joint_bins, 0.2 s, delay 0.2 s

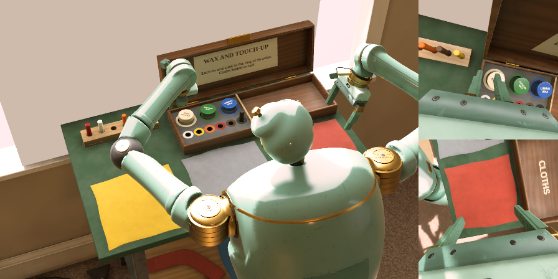R joints 103 74 -56 122 158 -121 5, 443 -283 936, 0 34 -94, 100 1 1, 110. L joints 111 31 -74 88 105 -112 90, 690 166 905, 42 1 -91, 1 -100 0, 26. Torso joints 130. Base. Camera -763 533 2272, 66 -22 -72, -33 -94 -2

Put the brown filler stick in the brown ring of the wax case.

128 128 128 128 128 128 128 255 125 137 135 114 125 133 101 60 128 128 128 128
